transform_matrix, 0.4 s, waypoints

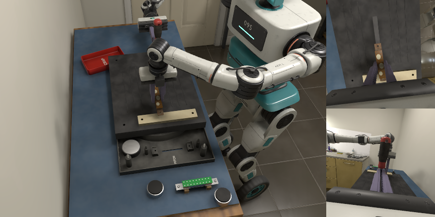R 447 -183 225, 27 96 -6, 96 -27 0, 5. L 543 19 131, -3 -11 -99, -97 24 0, 23. Base. Camera 901 808 1020, -30 -61 -74, -90 43 1
right matrix: 0.017 0.963 0.269 0.447 0.055 -0.270 0.961 -0.183 0.998 -0.001 -0.057 0.225; gripper: 0.005
left matrix: -0.243 -0.970 -0.027 0.543 -0.963 0.244 -0.111 0.019 0.114 -0.001 -0.993 0.131; gripper: 0.023
base: 0.000 0.000 0.000

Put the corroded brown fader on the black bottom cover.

right matrix: 0.016 0.963 0.269 0.447 0.054 -0.270 0.961 -0.183 0.998 -0.001 -0.056 0.225; gripper: 0.000
left matrix: -0.264 -0.964 -0.032 0.543 -0.957 0.266 -0.115 0.017 0.119 0.000 -0.993 0.115; gripper: 0.042
